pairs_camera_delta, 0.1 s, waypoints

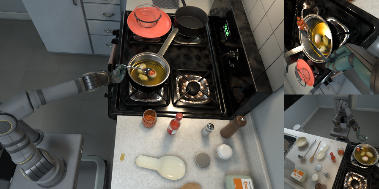R -90 -127 941, 33 -78 53, 28 62 74, 0, tips 13 34 104, 20 46 106, 6 45 105. Camera 1833, 5 -49 -87

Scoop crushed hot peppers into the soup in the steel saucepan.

position x=+3 y=-33 z=+8 rotation rx=+6.3 ry=-4.5 rz=+3.7 grip=+1 thumb thumb_x=+0 thumb_y=+8 thumb_z=-3 index index_x=-1 index_y=-6 index_z=-2 middle middle_x=+0 middle_y=-1 middle_z=+0
